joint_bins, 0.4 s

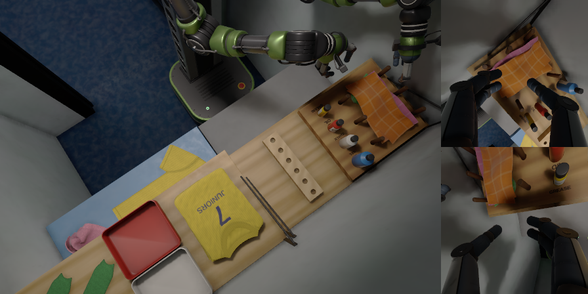R joints -28 18 107 43 -72 129, 553 146 495, 28 40 -87, -8 -90 -43, 42, tips 0 -30 146, 12 29 147, -12 29 147. L joints 8 26 107 25 -85 133, 682 276 526, 35 14 -93, 73 -67 17, 42, tips 0 30 145, 12 -29 147, -12 -29 147. Torso joints 814. Base. Camera 700 -405 1376, -16 10 -98, 57 82 0

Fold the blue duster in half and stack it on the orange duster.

123 114 141 109 125 144 84 128 128 128 128 128 128 128 128 128 121 95 175 88 130 173 85 128 128 128 128 128 128 128 128 128 128 128 128 128
